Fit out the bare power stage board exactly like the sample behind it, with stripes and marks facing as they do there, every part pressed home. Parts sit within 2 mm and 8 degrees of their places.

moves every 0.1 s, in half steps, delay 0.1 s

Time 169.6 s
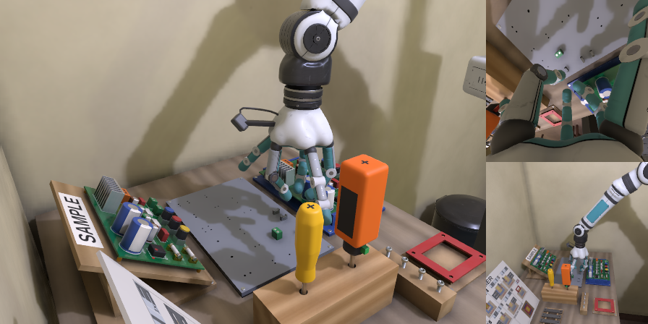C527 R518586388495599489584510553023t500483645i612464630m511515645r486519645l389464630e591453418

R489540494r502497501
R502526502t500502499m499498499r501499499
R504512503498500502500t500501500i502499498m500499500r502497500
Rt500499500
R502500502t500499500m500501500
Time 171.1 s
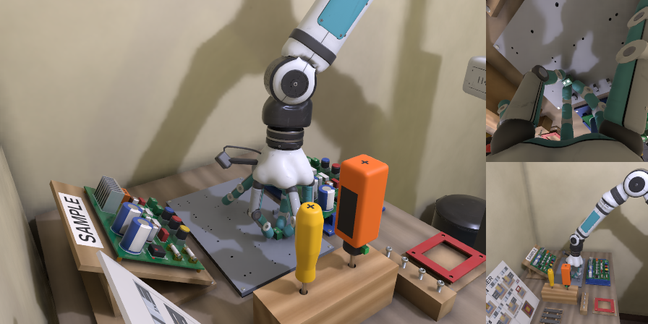C527 R512600385493599485583514553017t500484646i613463629m510513647r491513647l388463629e582463415

Rt500504500m497496500r503495500
Rt500500499m499499500r501499499
Rt500506496i499500500m497495496r504494496l502501502
R500498500t500512492i497501503m493491492r507490492l506502505
R500494500t500516490i494502505m492488491r509487490
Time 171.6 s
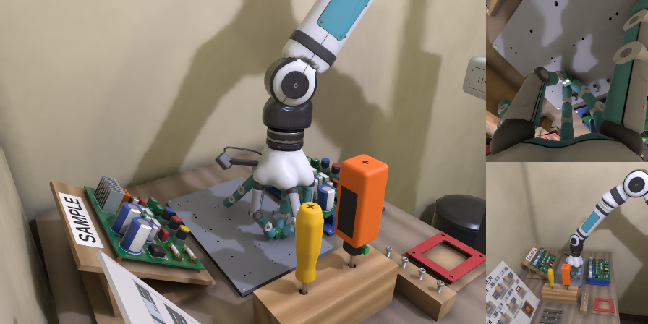C527 R513601385493599485583514553011t500486646i610464632m508511646r493510647l388463630e582463415

R500488502i494502505r508488491l506502505
R501480504i494502504l506502505
R503470507t500514492i494502504l506502505
R505456515i495501503r507488492l506502504
R515440539i493502504l506502504
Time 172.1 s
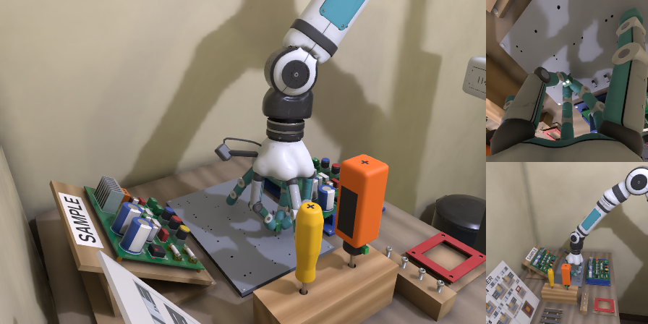C527 R512595385493599485583514553009t500487645i601467639m507510645r494510646l398466638e584461416

R524432569502500498500i493502504l506502504
R535448602503500496500l506502504
R542472625i495502503
R546490638503500494500
R546498640
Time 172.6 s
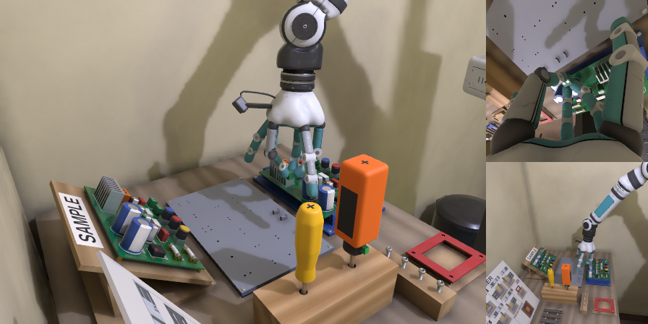C527 R521583410494599486584512554009t500487645i592470644m507510645r494510646l406469643e594449427

R546500638503500494500
R547504632
R539520613503500496500
R529536587i499500500m494489493r506487492
R517542552
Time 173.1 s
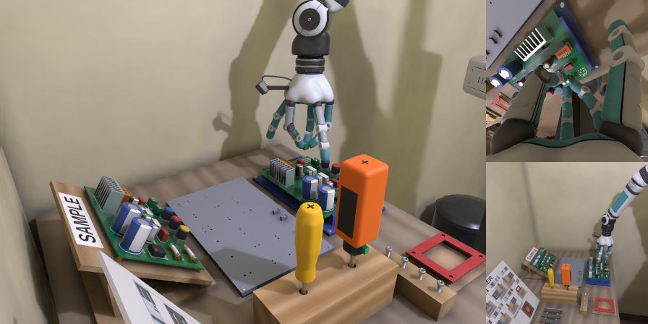C527 R532586444498599487584509554009t500487645i591471645m507510645r493510646l406469644e598445443

R510538522502498498500
R505524507
R502512500502500500500
hold
R502500500
